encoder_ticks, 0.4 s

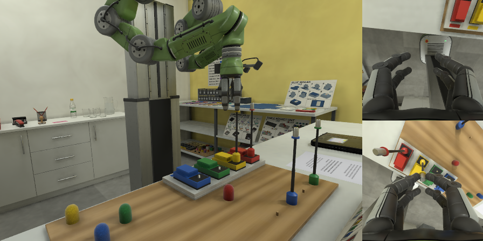R joints -22 -44 83 68 130 135 -146, 376 -77 988, 0 0 -100, 46 -89 0, 9, tips 19 -12 147, 18 13 147, -18 13 146, -18 -12 147. L joints -8 -68 54 123 54 -140 150, 221 180 993, 0 0 -100, -4 -100 0, 49, tips 18 33 147, 18 -32 147, -18 -32 147, -18 32 147. Torso joints 828. Base. Camera 727 -676 1057, -68 71 -17, 72 69 -3
1797,1543,2992,2825,3522,3588,385,9,19,-12,147,18,13,147,-18,13,146,-18,-12,147,1961,1279,2665,3443,2663,451,3751,49,18,33,147,18,-32,147,-18,-32,147,-18,32,147,828,0,0,2048

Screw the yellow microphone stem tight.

1797,1543,2992,2825,3522,3587,385,9,19,-12,147,18,13,146,-18,7,146,-18,-4,147,1962,1279,2665,3443,2663,451,3751,50,18,33,147,18,-32,147,-18,-32,147,-18,32,147,828,0,0,2048
